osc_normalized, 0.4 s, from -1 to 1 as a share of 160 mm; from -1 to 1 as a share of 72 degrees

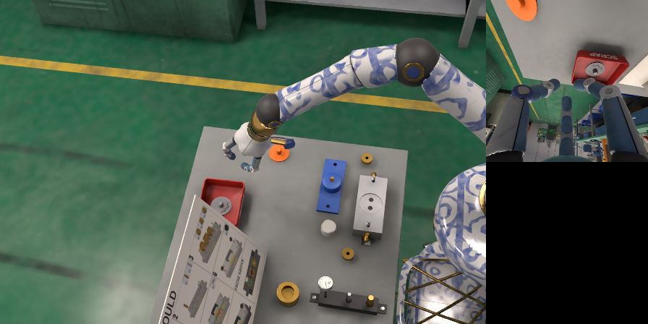R 716 -50 134, 37 -3 -93, 34 93 10, 26, tips 0 -21 147, 18 11 146, -18 10 146. Base. Camera 417 793 1558, 17 -50 -85, -98 -19 -9

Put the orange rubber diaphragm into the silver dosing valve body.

[-0.253, -0.446, -0.014, 0.034, 0.035, -0.167, 0.63, 0.000, 0.000, 0.000, 0.000, 0.000, 0.000, 0.000, 0.000, 0.000, 0.000, 0.000, 0.000]
